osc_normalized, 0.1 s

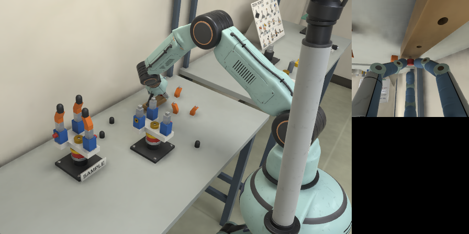R 592 -209 849, 18 -69 -70, 93 -11 35, 19, tips 0 -15 147, 14 8 147, -19 11 146. Base. Camera -138 848 1609, 43 -70 -57, -81 -58 11

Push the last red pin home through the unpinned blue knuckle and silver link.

[0.000, 0.000, 0.000, 0.000, 0.000, 0.000, 0.95, 0.000, 0.011, -0.002, -0.008, -0.008, -0.005, 0.000, 0.000, 0.000, 0.000, 0.000, 0.000]
